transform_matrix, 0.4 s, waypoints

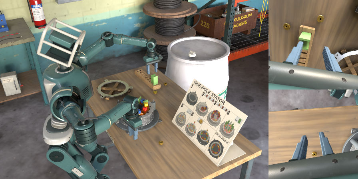R 361 -301 134, 1 0 -100, -49 87 0, 30. L 570 332 150, 0 0 -100, -93 -36 0, 50. Base. Camera 279 -1450 1130, 7 85 -53, 99 -12 -5
right matrix: -0.873 -0.488 0.006 0.361 -0.488 0.873 -0.001 -0.301 -0.005 -0.004 -1.000 0.134; gripper: 0.030
left matrix: 0.356 -0.934 0.003 0.570 -0.934 -0.356 -0.003 0.332 0.004 -0.002 -1.000 0.150; gripper: 0.050
base: 0.000 0.000 0.000

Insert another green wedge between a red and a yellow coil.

right matrix: -0.873 -0.488 0.005 0.361 -0.488 0.873 -0.001 -0.301 -0.004 -0.004 -1.000 0.133
left matrix: 0.364 -0.931 0.012 0.583 -0.931 -0.364 0.001 0.371 0.004 -0.011 -1.000 0.131
